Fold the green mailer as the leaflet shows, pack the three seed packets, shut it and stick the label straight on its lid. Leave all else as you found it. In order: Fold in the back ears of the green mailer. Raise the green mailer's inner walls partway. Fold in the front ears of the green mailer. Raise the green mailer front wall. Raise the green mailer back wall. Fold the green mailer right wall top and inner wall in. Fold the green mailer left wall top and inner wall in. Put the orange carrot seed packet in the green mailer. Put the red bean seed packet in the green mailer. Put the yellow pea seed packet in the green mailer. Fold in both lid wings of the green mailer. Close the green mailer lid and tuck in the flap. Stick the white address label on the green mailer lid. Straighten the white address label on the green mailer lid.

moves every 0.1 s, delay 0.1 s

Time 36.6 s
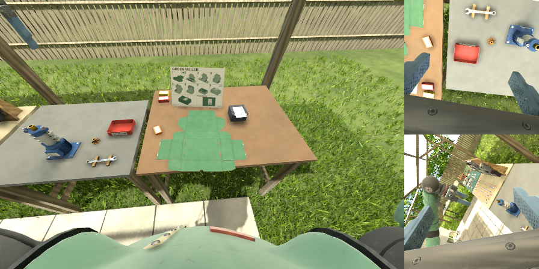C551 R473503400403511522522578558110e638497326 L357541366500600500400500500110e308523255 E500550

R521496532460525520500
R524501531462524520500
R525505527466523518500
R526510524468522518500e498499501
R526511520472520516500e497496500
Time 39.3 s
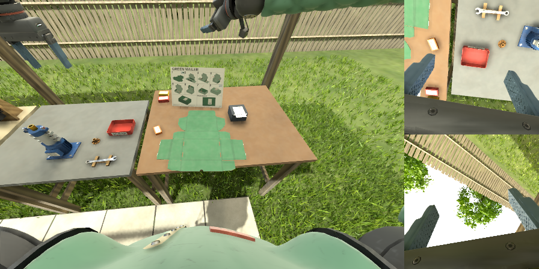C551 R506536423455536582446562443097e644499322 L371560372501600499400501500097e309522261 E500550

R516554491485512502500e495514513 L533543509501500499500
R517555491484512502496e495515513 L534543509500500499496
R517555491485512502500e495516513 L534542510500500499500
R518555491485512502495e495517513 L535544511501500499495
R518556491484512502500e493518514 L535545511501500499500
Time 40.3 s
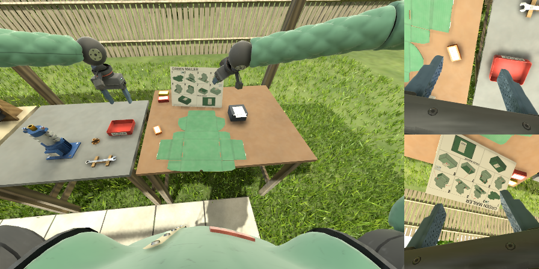C551 R522594414482574564418525448076e643515330 L405607383504600500400504500076e321516290 E500550

R516554489485512502500e494524513 L534543511e527506547
R516554489485512502496e494525513 L534544511500500499496e528509547
R516553489485512503500e494526512 L534544510500500499500e529513547
R516553489485512503496e494527512 L533543510500500499496e531515546
R516554489485511502500e493528512 L533543510501500499500e532517544
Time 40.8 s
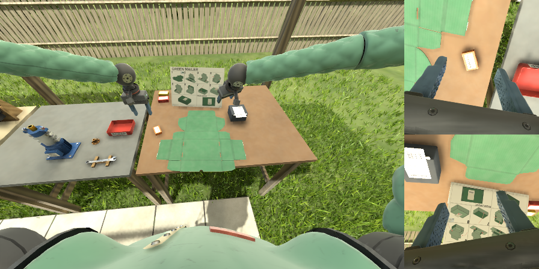C551 R530623409490589545408509463063e642526334 L421631389505600499400505500063e333519310 E500550

R516554488484512502496e493530512 L534544511501500499496e535520545
R515553488484512503500e493531511 L534544511501500498500e531532541
R515553488485512503495e493532510 L534543511500500499495e525545536
R515552489485511502500e493533509 L533543510500500499500e521556531
R514552489485512502496e492535509 L533544511501500499496e523557529
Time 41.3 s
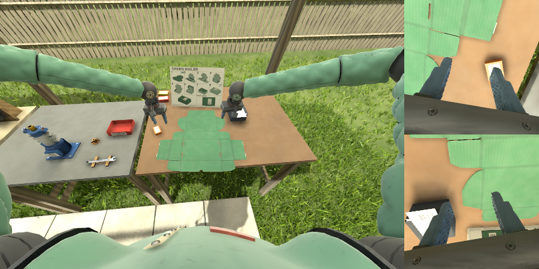C551 R537651404493598521402497482054e641539337 L438654395507600499400507500054e346531329 E500550

R514552489485512503500e493536507 L533544511e527549528
R513549489486511502500e491535507 L531541510501500499500e531538527
R509531492491507501500e492524506 L521525506e524523519
R504512496 L508509502e513511510
L500498499
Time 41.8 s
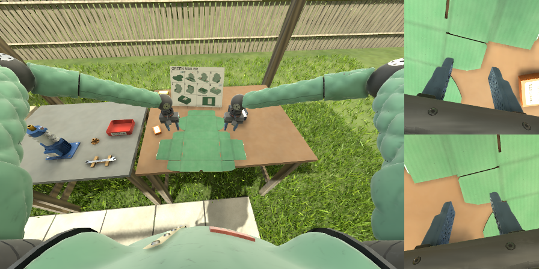C551 R543673399492600500400492500050e639553338 L452672400508600499400508500050e357549340 E500550

hold
R499499498500500500500
hold
R500499500 L499498500
hold
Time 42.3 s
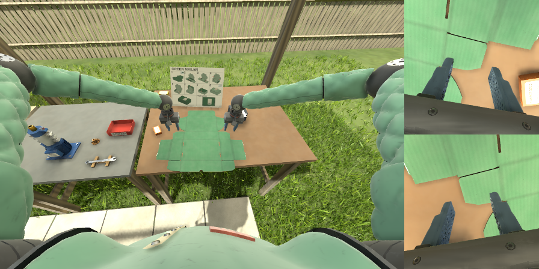C551 R543673400492600500400492500050e639553339 L452673400508600500400508500050e357550341 E500550

hold
hold
hold
R499513499 L499513499
R498528500 L499529499
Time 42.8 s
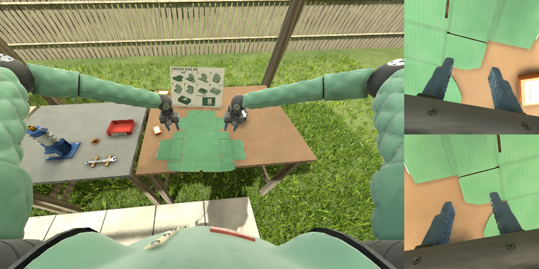C551 R543673400491600500400491500050e639553339 L452673400508600500400508500050e357550340 E500550

R497537499 L500539499e513528509
R497534500 L500536500500500499500e514524509
R499526499 L500527500
R500516498 L500516499
R500508497 L500507497
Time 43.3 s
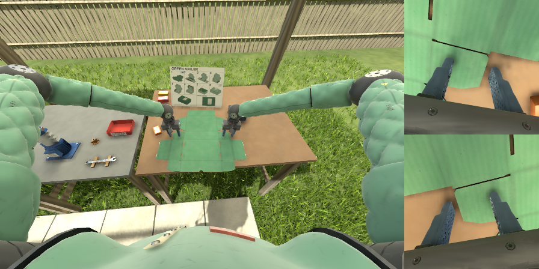C551 R542690399492600500400492500050e635563341 L451690400509600499400509500050e360559342 E500550

R500502498 L500503497
hold
hold
R496501498 L504502498
R492499498 L508500498
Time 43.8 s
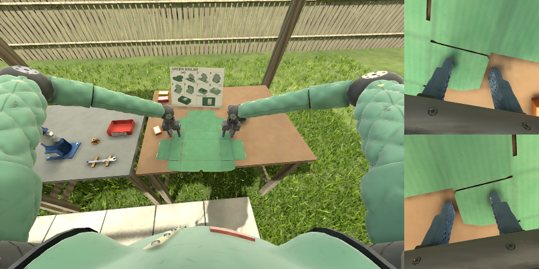C551 R542690400492600500400492500050e634564343 L451690401508600500400508501050e361560343 E500550

R491496498500500502500 L508497498500500498500
R494492499500500503500 L506493498500500497500
R497487499500500504500 L504487498500500496500
R495482498500500505500e503498498 L506482498500500495500
R492479498500500506500e502496499 L508479498500500494500
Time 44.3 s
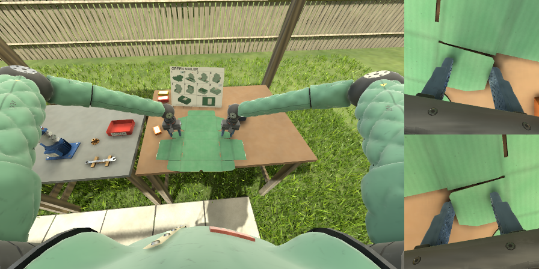C551 R540688400490599500401490500051e635564341 L453688400511599500401511500051e361560342 E500550

R488478498500500507500 L512478498500500493500e497499498
R483477498500500508500 L517476498500500492500e500500500
R477476498500500509500 L524476499500500491500
R470479499500500511500 L531479499500500489500
R464485499500500512500 L537485499500501487500
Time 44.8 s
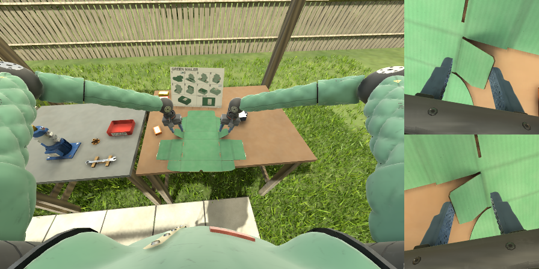C551 R534676401480598500402480501051e638560341 L459676401520598500402520500052e357556341 E500550

R458495499500500513500 L543494499500501487500e511519507
R457506499500500512500 L544507499500501488500e516523510
R460521499500499510500 L540521499500500490500e520528512
R468533499499499507500 L532533499500500493500
R478541499499500505500 L522542499500500494500
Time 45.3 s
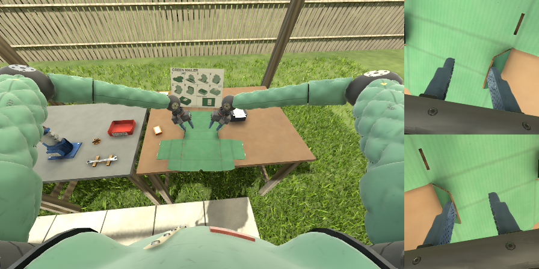C550 R515672403465594501406465500050e633564346 L478672404535594500406535500050e362560347 E500550

R484529500501500505500e488524504 L516530499500500495500
R493514496502500504500e494514501 L506514496501500496500
R498507493e494513501 L503507493
R500502494e496511500 L501502494
R501498497e496507501 L499498496
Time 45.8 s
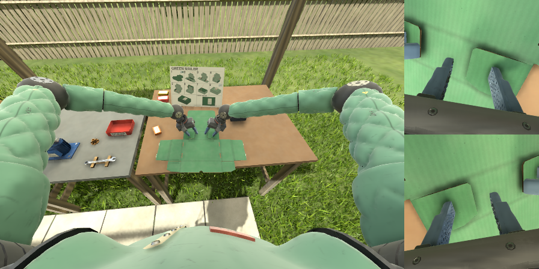C551 R510685399460592500408460500050e629573343 L483685399541591500409541500050e366570344 E500550

R508484500500500499500e500495501 L492485500500500502500
R517469502499500497500 L483469502500500504500
R529462501500500495500 L471462501500500505500e484477492
R539466497500500494500 L461466496500500505500e480478488
R546474486500500493500 L454475486500500507500e476479484
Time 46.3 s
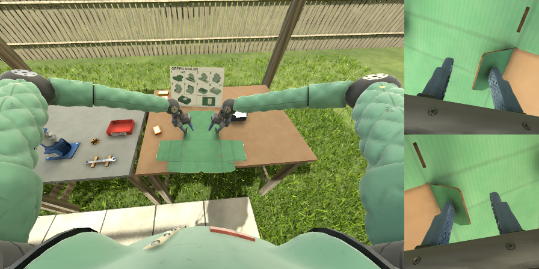C551 R519674399464593500407464500050e634566341 L474674400536593500407536500050e361563342 E500550

R548483476500500491500 L452482477500500509500
R551494470500500489500e525486481 L450492470500500510500e477485483
R550501468500500489500e522488482 L450501468499500510500
R547514467499500490500e518497484 L453514467499500510500
R543522467499500492500e516505484 L456523467499500509500e480513482
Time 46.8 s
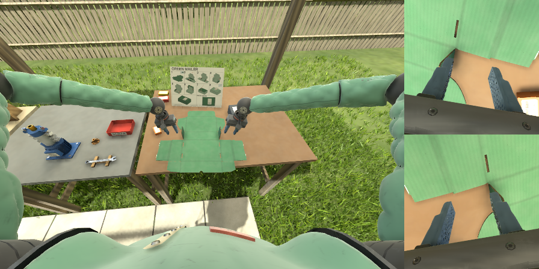C551 R543669388479598501402479500050e649555331 L450669388521598500402521500050e346551332 E500550

R541528466499500492500e514508486 L459527467500500508500e481523480
R537530469500500493500e511510489 L463531469500500507500e483524481
R525533477500500495500e505519494 L474533477500500505500e496520494
R513533487500500497500e500532497 L487533487500500503500
R504525495e496528501 L497524496e507517507
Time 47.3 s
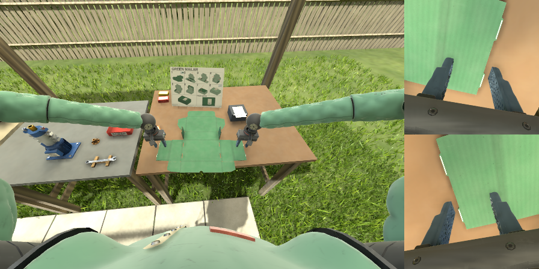C551 R561685374490600500400490500050e658559323 L432685375510600500400510500050e336559322 E500550

R501515499 L500514499e505516504
R500505499 L500505499e503511502
R499501498 Le504508503
hold
hold
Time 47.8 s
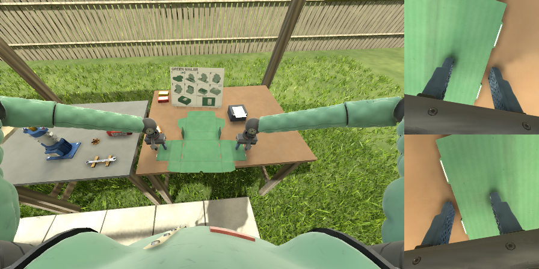C551 R561690374491600500400491500050e658566322 L432690374509600500400509500050e336564321 E500550

R495500495 L505500495
R492498493 L508499492
R492495493500500501500 L508495492
R495490496 L505491495
R496485498500500502500 L504486498500500497500
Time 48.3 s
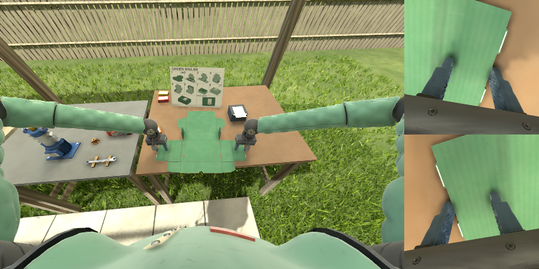C551 R559690372492600500400491500051e658566322 L434690372509600500400509500051e336565321 E500550

R495483499500500504500 L506483499500500496500
R492481499500500505500 L509480499500500495500
R488478499500500505500 L513478499500500495500e501494502
R483477500500500506500 L517478499500500494500e503494504
R478478500500500507500 L523478499500500493500
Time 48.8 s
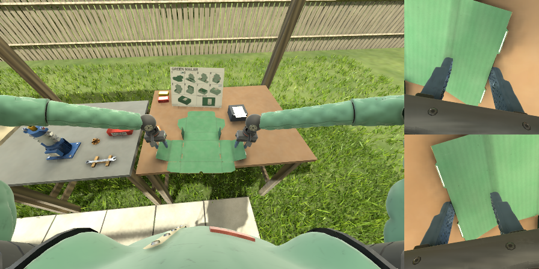C551 R557681372487599500401487501051e660563320 L436681372513599500401513500052e334562319 E500550

R472482500501499508500e492498509 L528482499500500492500
R467487500501499508500 L533487499500500492500
R467494500500500508500 L532494499500500492500
R471500500500500508500 L530500499500501492500
R482504500 L519504499
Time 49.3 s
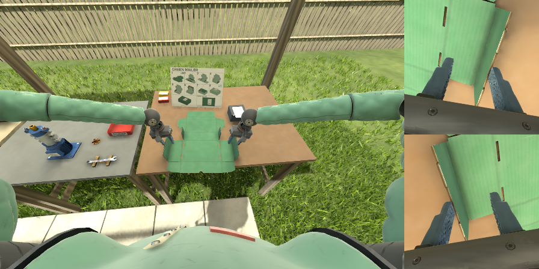C550 R544672373478598500402478501050e658561324 L449672374523597500403523500050e336560323 E500550

R495506500 L506507499
R514510500500500499500 L486510499500500501500e497502497
R531512499500500496500 L470513498500500504500e493500492
R539509494500500496500 L462510493500500504500e486498484
R535503486500500497500 L466503486500500502500
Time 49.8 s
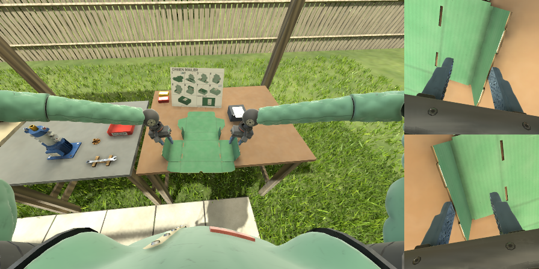C551 R549674373480598500402480500050e659561323 L444674373520598500402520500050e335560322 E500550

R515497472501500497500 L486497472500500502500
R493497460501500497500e500500500 L507497460501500503500
R481502454500500496500e491504511 L519502454500500504500
R479505458500500496500e488506515 L521505458500500505500
R480511464500500496500 L521511465500500504500
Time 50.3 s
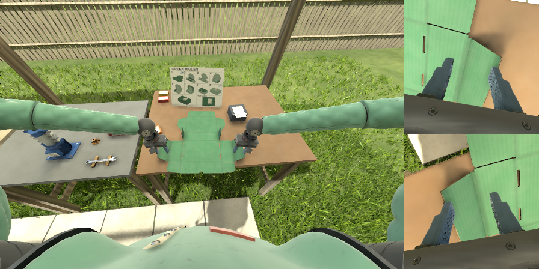C551 R551675356486599500401486500050e664561317 L442675356515599500401515500050e330560315 E500550

R481518472500500497500 L519518471500500503500e519514520
R484528482499500497500 L516528482500500503500
R486535491 L514535491
R491530496500500499500 L509530496500500501500
R497517498 L503516498
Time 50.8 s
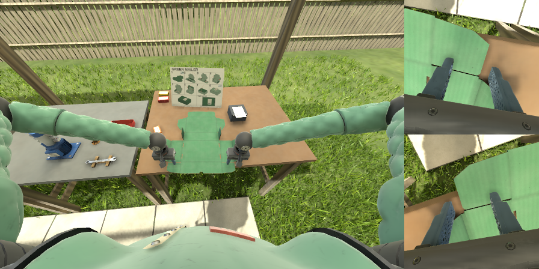C551 R542688346491600500400491500050e655570324 L451688346509600500400509500050e338568323 E500550

R499505498 L500504498500500500500
L500501498
hold
hold
R495500497e493500507 L504501497
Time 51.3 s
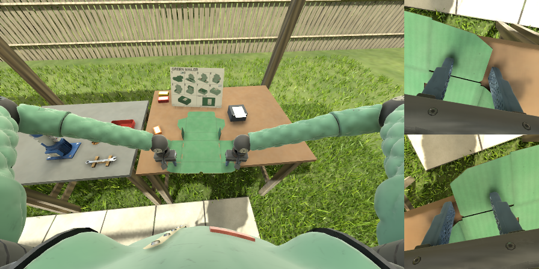C551 R541691346491600500400491500050e654573325 L451691346509600500400509501050e340571325 E500550

R491499495 L507500495
R492496495500500501500 L508497495
R497492497500500502500 L504492497500500498500e500495502
R497487498500500504500 L505487498500500496500
R495484499500500505500 L506484499500500495500
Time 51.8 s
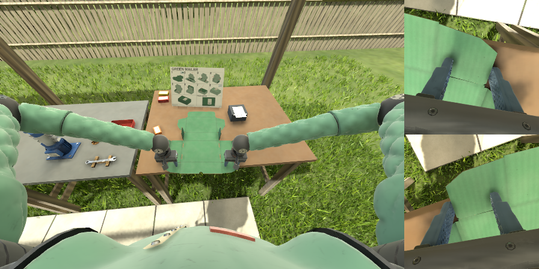C551 R540689344491600500400491500051e653572326 L453689344509600500400509500051e341571325 E500550

R492481499500500505500 L508481499500500494500
R488479499500500506500 L512479499500500493500
R483477499500500508500e503493499 L517477499500500491500
R477476499500499510500e501496500 L523476499500500490500
R470479500500499512500e498499503 L530479499500500488500
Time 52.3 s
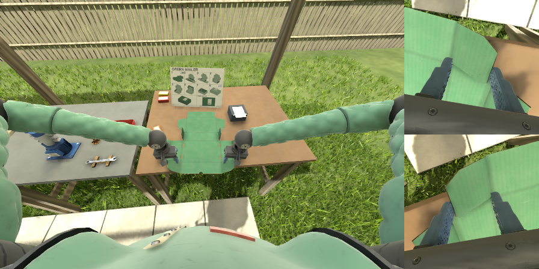C551 R536679345483599500401483501052e656569324 L456679345518598500402518500052e337567323 E500550

R464485500500500513500e494506506 L536485499500500487500
R459495500500500513500e488513511 L542495499500500487500e514511513
R458506500500500512500e483520514 L544506500500500488500e519518517
R460520500500500510500e480527515 L540521500499501490500e521526517
R467532500500500508500e480532513 L533532500499500492500e520532514
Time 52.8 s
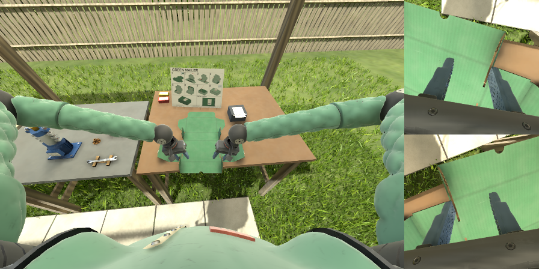C550 R518670347468595501405468500047e652569331 L474670347533594500406533500048e341567329 E500550

R478541499500500506500e484533507 L521541500500500494500e516534509
R484530499500499506500 L516530499501500494500e510525504
R493515497501500504500 L508516497e504515500
R497509494501500503500 L503509494501500497500e504509500
L501503495e501504500
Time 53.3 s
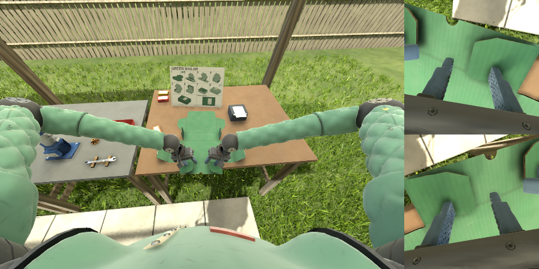C551 R510685344460592500408460501050e645580330 L483685344540592500408540500050e348579329 E500550

R501498499 L498499498500500500500
R508484501500500498500 L492484501500500502500
R517469502500500496500 L483469502500500504500
R529463500500500495500e519468489 L472464500500500505500e480469489
R534468499501498495507e522468486 L465468498500502505504e477468484
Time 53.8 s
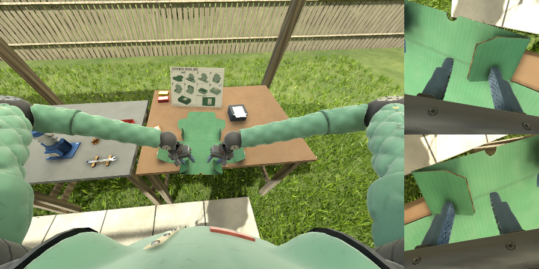C551 R514677344462593500407462500050e648577329 L478677345538593500407538500050e345575328 E500550

R519479502504489496500e507476497 L474480496502512505500e490473495
R499490507507478498514e488483514 L488491495504522505509e505481507
R486496512509472498500 L495498497505528506500e514482517
R484497515509471498507 L496500498505530506504
R485496513509471498500 L497499497505530505500
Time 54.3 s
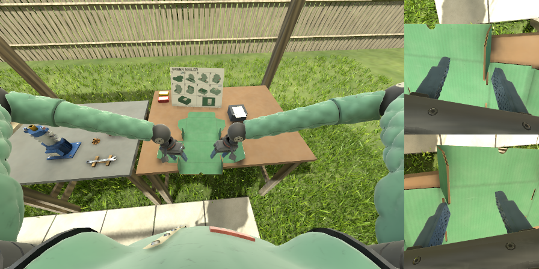C551 R518670349467594499410469468071e650565331 L469671344528596496409528531063e341563327 E500550

R485496510509471499507 L496498495505529505505
R485495509509471499500e476487520 L496497494505529506500e517484517
R485494511510471499507e474485520 L497496495506530506504e518483519
R485494512510471499500 L497497497505530506500e513496512
R486496512509472498506 L496499497505528505504e508507506
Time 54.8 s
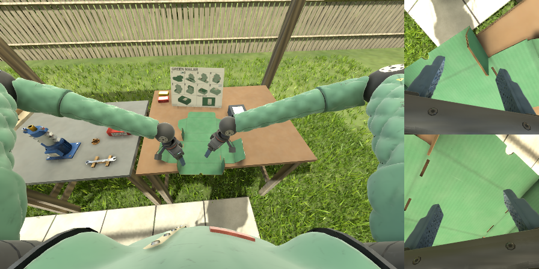C551 R510668355470595499439480424085e639558340 L467670342516598493436516576072e348555334 E500550

R485496512509472498500 L496499498505527505500e509504507
R483497512509471499507 L497498498505527505504e513495511
R482500513509471499500 L498498498504526505500e511496510
R481507514509472499500 L498501497504525505503
R478521515507480499500 L497504497504522504500e504510503
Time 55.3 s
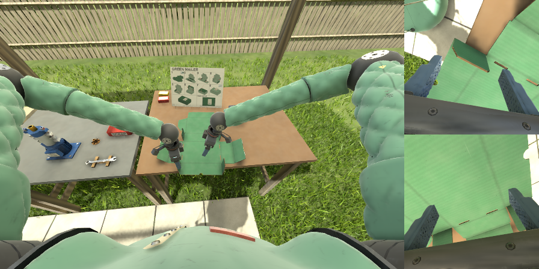C551 R502668362473596499484495401098e626552348 L465670341505600496478505597083e352554337 E500550

R475534515504488499500 L498508498504519503500
R474543514 L499522498502512502500
R476543512501499500503e465535513 L501531500
R485539507e475530508 L501526499
R495529502e487523503
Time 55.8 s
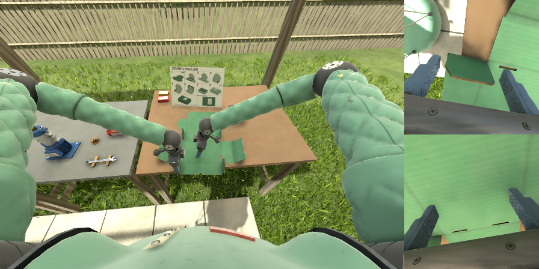C551 R489686369474597500500500400101e610562356 L464680341500600499501501600083e356560339 E500550

R502515498e493514501 L501499498
hold
hold
hold
hold
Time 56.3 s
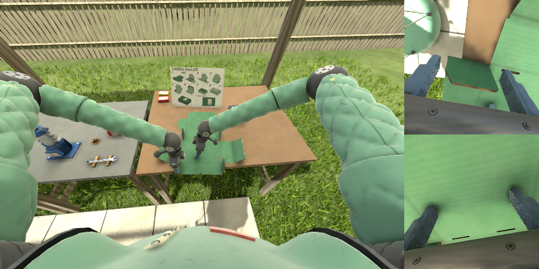C551 R489690371474597500500500400100e607566358 L464681341500600499500501600083e356562340 E500550

hold
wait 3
L502498499
L503498499
hold
hold
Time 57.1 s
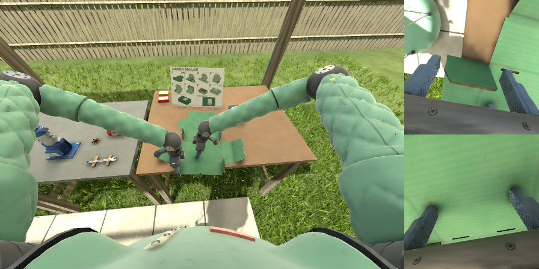C551 R489690371474597500500500400100e607566357 L465681341500600499500501600083e356562340 E500550

hold
L499499503
L498497507
L499493509
L501489509
L501486513
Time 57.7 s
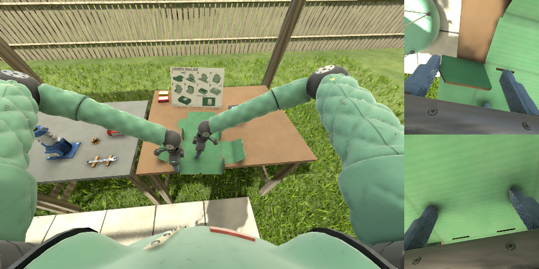C551 R489690371474597500500500400100e607566357 L464680344500600499500501600084e356561340 E500550

L501485517
L501485522e503487503
L501486527e504486504
L501489532
L501495532
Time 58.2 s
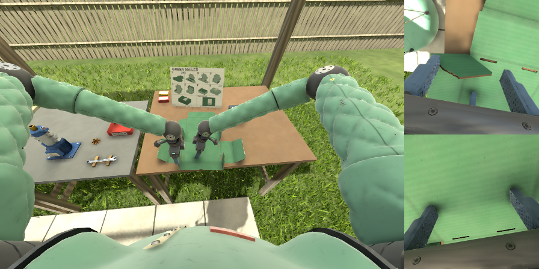C551 R489690371474597500500500400100e607566358 L464673353500600498501502600084e356555341 E500550

L500501531
L500505528
L501508523
L501509517
L501509510
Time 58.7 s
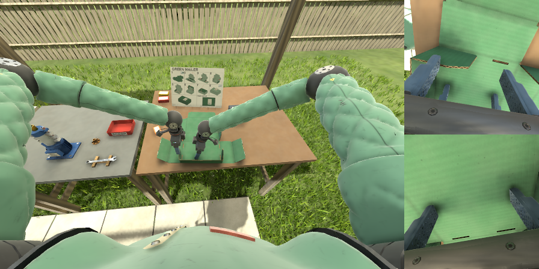C551 R489690371474597500500500400100e607566358 L464672367500600498500502600083e358554342 E500550

R502507496500500500489 L500508505e507503505
R502487492500501500500 Le507504504
R503464487500501500471
R501444485 L500504497502501501500
R501442481500500500490e511466497
